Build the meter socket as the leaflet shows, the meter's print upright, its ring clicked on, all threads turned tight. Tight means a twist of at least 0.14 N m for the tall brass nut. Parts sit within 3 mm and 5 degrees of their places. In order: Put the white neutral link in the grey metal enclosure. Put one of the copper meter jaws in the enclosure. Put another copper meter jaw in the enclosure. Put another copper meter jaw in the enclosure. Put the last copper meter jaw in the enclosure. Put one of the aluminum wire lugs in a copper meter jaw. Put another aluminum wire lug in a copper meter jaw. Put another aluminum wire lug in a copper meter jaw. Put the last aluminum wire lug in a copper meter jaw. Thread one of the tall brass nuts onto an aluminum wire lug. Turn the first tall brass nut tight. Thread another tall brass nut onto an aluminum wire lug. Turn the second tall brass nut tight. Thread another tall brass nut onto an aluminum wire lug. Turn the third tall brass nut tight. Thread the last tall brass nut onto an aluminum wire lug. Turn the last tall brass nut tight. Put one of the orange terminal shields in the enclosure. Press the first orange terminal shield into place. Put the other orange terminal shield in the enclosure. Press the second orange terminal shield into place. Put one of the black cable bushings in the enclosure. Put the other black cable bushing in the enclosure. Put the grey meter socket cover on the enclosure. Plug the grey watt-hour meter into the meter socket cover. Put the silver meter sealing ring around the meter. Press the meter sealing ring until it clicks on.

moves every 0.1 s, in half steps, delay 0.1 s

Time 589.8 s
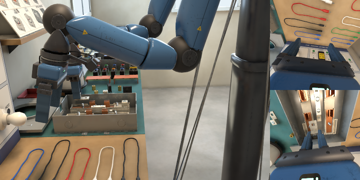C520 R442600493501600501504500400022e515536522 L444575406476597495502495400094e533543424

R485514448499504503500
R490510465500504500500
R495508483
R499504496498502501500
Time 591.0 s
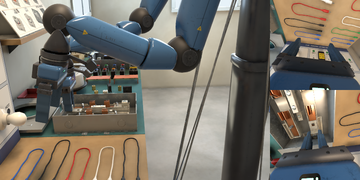C520 R437605480500600500500500400022e508530514 L444575406476597495502495400094e533543424

R501520502
R500522500
R500520500
R502514499
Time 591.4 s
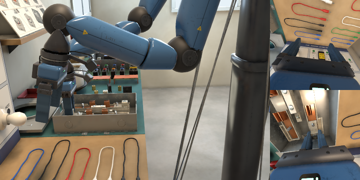C520 R437610480500600500500500400022e507529514 L444575406476597495502495400094e533543424

R502508499
hold
hold
hold
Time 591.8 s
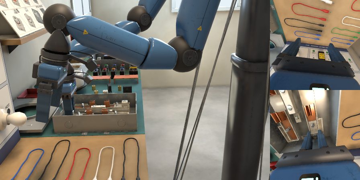C520 R437611480500600500500500400022e506528513 L444575406476597495502495400094e533543424

R501504502500500500510
hold
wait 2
R500502500
hold
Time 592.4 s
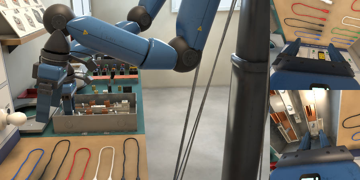C520 R438612480500600500500500400032e506528513 L444575406476597495502495400094e533543424

hold
hold
hold
R500482500
